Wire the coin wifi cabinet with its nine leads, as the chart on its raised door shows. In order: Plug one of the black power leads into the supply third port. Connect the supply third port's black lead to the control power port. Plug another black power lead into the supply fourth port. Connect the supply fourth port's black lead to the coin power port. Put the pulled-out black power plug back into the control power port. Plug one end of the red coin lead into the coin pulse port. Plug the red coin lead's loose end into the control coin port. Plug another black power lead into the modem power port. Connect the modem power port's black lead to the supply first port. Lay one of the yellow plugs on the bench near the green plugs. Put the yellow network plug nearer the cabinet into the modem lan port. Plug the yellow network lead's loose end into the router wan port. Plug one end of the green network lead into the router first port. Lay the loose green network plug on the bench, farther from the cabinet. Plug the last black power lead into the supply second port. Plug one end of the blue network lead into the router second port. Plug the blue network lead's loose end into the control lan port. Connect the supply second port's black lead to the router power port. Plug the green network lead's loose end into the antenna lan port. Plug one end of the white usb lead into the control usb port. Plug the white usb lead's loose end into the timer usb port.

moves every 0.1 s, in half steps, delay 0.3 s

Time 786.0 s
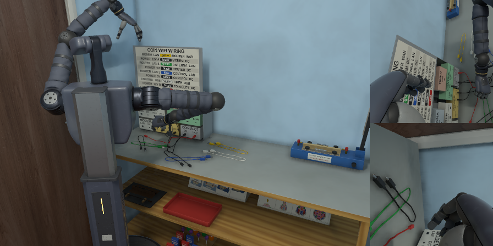C520 R448679708491570571401487500015t515526624i515568625m507543574r490540566l478539560e533612636 L423537692483597515402485485096t515512623i521394624m504394625r487393622l472396602e354534651

R456514602502476491500
R456516602502478489500
R459528589502478489500
R466536576501480490500
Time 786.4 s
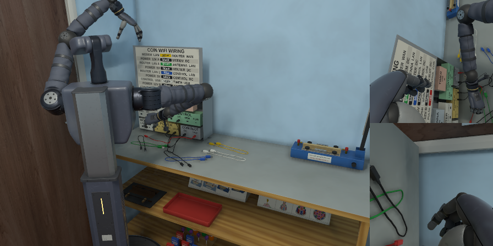C520 R436681729480570569402491481015t515526624i515568625m507543574r490540566l478539560e516602663 L423537692483597515402485485096t515512623i521394624m504394625r487393622l472396602e354534651

R478538547501486493500
R490528521501492496500
R500516506
R503506500
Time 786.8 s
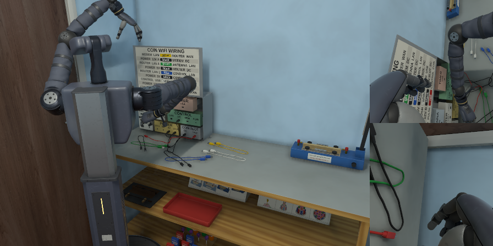C520 R427688747475571566406498466015t515526624i515568625m507543574r490540566l478539560e496602677 L422537692483597515402485485096t515512623i521394624m504394625r487393622l472396602e354534651

hold
hold
R500506500
R501516498
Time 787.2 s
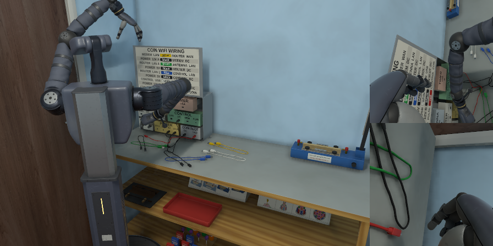C520 R427691748474571566407499464015t515526624i515568625m507543574r490540566l478539560e495603678 L423537692483597515402485485096t515512623i521394624m504394625r487393622l472396602e354534651

R504532498501498498500
R504544498501496498500
R503550500500494500500
R502546501
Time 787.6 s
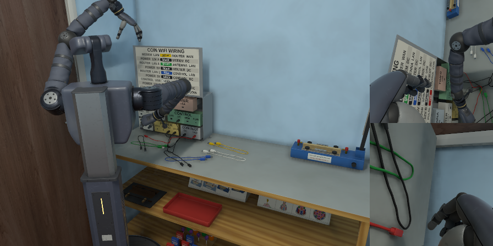C520 R427693748474571566407500464015t515526624i515568625m507543574r490540566l478539560e494606678 L422537692483597515402485485096t515512623i521394624m504394625r487393622l472396602e354534651

R502534501501498498500
R502522501501498498500
R500512500
R499506502
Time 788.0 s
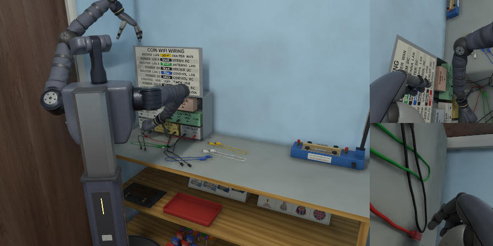C520 R428703748472571565408500461015t515526624i515568625m507543574r490540566l478539560e491614678 L422537692483597515402485485096t515512623i521394624m504394625r487393622l472396602e354534651

hold
hold
hold
Rt500503500i500496500
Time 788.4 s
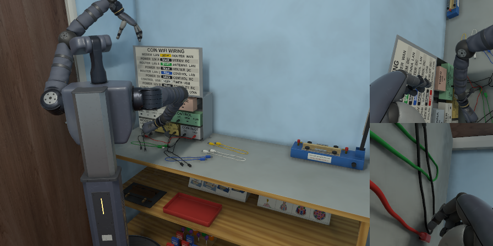C520 R428705748472571565408501460015t515526624i515568625m507543574r490540566l478539560e490616679 L422537692483597515402485485096t515512623i521394624m504394625r487393622l472396602e354534651

R500502500
Rt500503500i500496500
Rt500503500i500496500
Ri500496500
